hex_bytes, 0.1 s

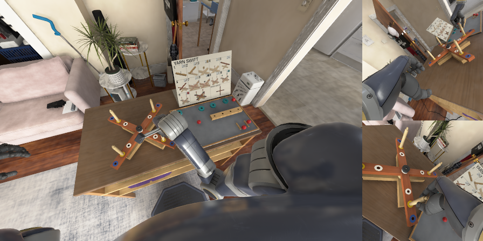R -92 509 274, -1 100 -2, -48 1 88, 3, tips 15 33 124, 16 57 126, 7 45 63, -10 42 56, -22 42 51. L -558 426 108, 21 91 35, -48 41 -78, 56, tips 15 -11 125, 21 -82 126, 4 -82 125, -13 -83 122, -27 -84 109. Base. Head -19 56. Camera 670, 0 83 56, 100 0 0

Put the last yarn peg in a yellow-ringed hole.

8007FF8088097FC800FFF8008008008008008008008008008008008008008008008008008008008008006A1800800800800800800800800800800800800800800800800800800800800
